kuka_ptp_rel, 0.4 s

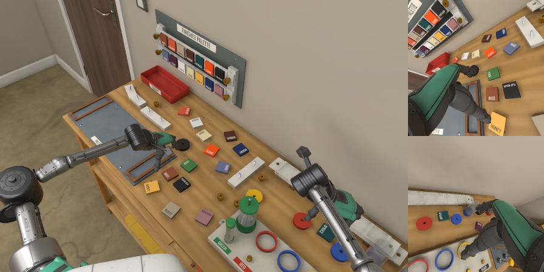R joints 133 33 -115 88 83 -95 101, 581 -205 252, 0 0 -100, 59 -81 0, 96, tips 15 -12 123, 23 106 124, 6 106 125, -10 40 66, -21 39 59. L joints 118 69 -112 97 76 -55 36, 584 355 127, -1 0 -100, -100 -5 1, 96, tips 15 12 123, 23 -106 124, 6 -106 125, -10 -40 66, -21 -39 60. Torso joints 237. Base. Camera 31 -166 1042, 57 37 -73, 54 -84 -1

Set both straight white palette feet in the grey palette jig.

R: PTP_REL {A1 -2.46, A2 -2.87, A3 -0.28, A4 -2.85, A5 -0.04, A6 -0.53, A7 3.61}
R: GRIP(93.7)
R: SET_thumb({thumb_x 0.2, thumb_y 7.5, thumb_z 2.0})
R: SET_index({index_x 0.6, index_y -6.7, index_z 2.1})
R: SET_middle({middle_x 0.5, middle_y -4.3, middle_z 0.5})
R: SET_ring({ring_x -0.2, ring_y -0.4, ring_z -1.8})
R: SET_little({little_x -0.1, little_y 0.0, little_z -1.0})
L: PTP_REL {A1 -0.06, A2 -0.09, A3 -0.01, A4 -0.17, A5 0.08, A6 0.07, A7 -0.09}
